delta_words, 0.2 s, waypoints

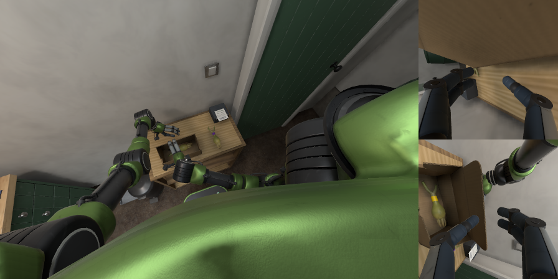R -181 717 275, -43 37 82, -17 -93 33, 32, tips 0 -25 145, 12 24 147, -12 24 146. L -225 889 424, 78 62 -5, -62 78 2, 50, tips 0 34 145, 12 -33 147, -12 -33 147. Base. Camera 1027, 0 92 40, 100 0 0

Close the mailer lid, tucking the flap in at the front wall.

R left 2 down 3 away 4 tipnear 1 tipright 1 close 1t500501500i500500500m500500500 L left 1 down 1 near 1 tipaway 0 close 1i500500500m500500500 B500500500
